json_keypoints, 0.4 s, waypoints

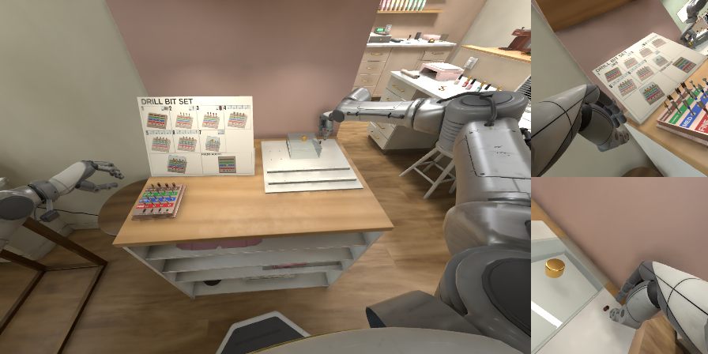R 792 -472 51, 0 0 -100, 100 9 0, 7, tips 16 34 134, 17 67 135, 7 47 81, -10 44 71. L 669 381 76, 47 -33 -82, -67 47 -57, 15, tips 16 -35 134, 24 -66 136, 6 -66 135, -11 -67 131. Base. Head -14 45. Camera 134 -20 518, 68 -17 -71, -24 -97 0
{"right": {"points": [792.1, -472.7, 170.6, 779.1, -473.5, 50.5, 805.7, -471.2, 50.6], "thumb": [15.8, 34.1, 134.3], "index": [16.6, 66.9, 135.3], "middle": [7.0, 47.1, 80.6], "ring": [-10.5, 43.7, 71.4]}, "left": {"points": [613.2, 420.7, 174.6, 657.8, 389.2, 66.3, 680.9, 372.8, 86.2], "thumb": [16.0, -35.2, 134.1], "index": [24.4, -65.8, 135.6], "middle": [6.4, -66.1, 135.4], "ring": [-11.1, -66.9, 131.3]}, "base": [0.0, 0.0, 0.000], "head": [-0.244, 0.785]}

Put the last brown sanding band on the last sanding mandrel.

{"right": {"points": [790.2, -464.9, 145.6, 777.3, -465.6, 25.6, 803.7, -463.3, 25.7], "thumb": [15.9, 33.8, 134.3], "index": [16.5, 67.3, 135.4], "middle": [7.0, 47.0, 80.6], "ring": [-10.5, 43.7, 71.5]}, "left": {"points": [613.2, 420.7, 174.5, 657.9, 389.1, 66.4, 680.8, 372.8, 86.1], "thumb": [15.5, -34.6, 134.9], "index": [24.4, -66.0, 135.6], "middle": [6.3, -66.1, 135.9], "ring": [-11.2, -67.7, 131.4]}, "head": [-0.242, 0.784]}
